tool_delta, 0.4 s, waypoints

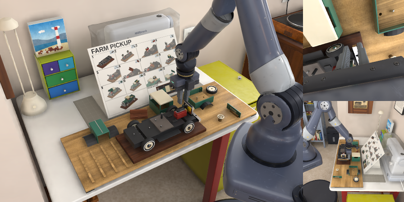R 127 726 948, 0 100 1, 86 0 52, 20. Camera 822, 0 61 79, 100 0 0

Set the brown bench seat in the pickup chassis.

R524452468500500515540
